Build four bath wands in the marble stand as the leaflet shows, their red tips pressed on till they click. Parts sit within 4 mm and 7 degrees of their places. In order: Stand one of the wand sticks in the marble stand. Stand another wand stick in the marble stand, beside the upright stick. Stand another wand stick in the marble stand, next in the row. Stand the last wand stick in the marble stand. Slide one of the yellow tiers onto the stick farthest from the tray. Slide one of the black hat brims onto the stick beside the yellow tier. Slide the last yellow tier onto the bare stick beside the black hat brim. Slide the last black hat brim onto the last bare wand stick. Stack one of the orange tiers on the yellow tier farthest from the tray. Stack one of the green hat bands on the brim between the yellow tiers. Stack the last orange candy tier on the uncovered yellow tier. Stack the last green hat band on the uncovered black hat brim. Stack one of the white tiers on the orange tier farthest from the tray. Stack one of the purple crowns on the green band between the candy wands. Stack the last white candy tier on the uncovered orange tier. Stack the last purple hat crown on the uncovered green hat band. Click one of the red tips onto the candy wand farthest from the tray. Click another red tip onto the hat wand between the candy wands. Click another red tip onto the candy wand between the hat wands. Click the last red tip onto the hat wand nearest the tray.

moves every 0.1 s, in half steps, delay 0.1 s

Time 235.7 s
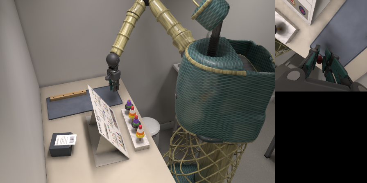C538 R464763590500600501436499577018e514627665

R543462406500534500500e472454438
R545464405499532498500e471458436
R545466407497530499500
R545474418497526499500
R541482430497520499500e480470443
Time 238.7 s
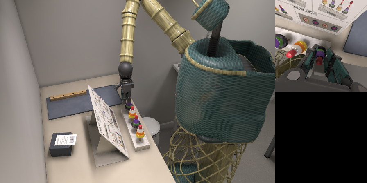C538 R485758556500600499470501596023e500613637

hold
hold
R500498500
R502482499
R501460497500500500526
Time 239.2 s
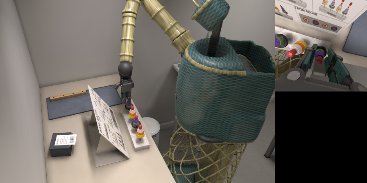C538 R485757556500600500470500595034e501612637

R502438484e534474515
R502424471e533470508
R501430465e526470496
R503446463e516476487
R503464469e508484486
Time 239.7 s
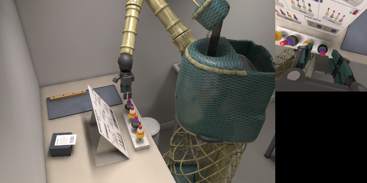C538 R485740550500600500470500595060e509604638

R501478480e503492492
R498490490e499498498
hold
hold
hold
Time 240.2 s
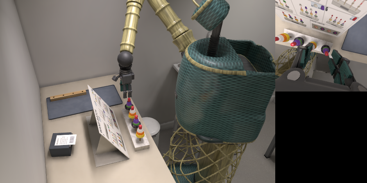C538 R485736546500600500470500595060e510603637

R502500499
hold
hold
hold
hold
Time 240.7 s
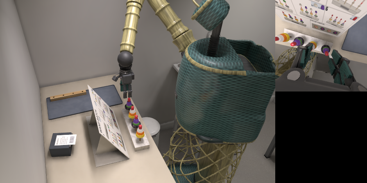C538 R485736546500600500470500595060e510603637

hold
hold
hold
hold
hold
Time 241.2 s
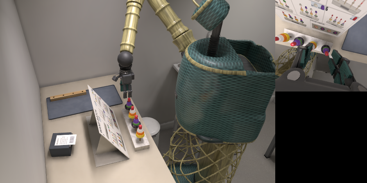C538 R485736546500600500470500595060e510603637

done
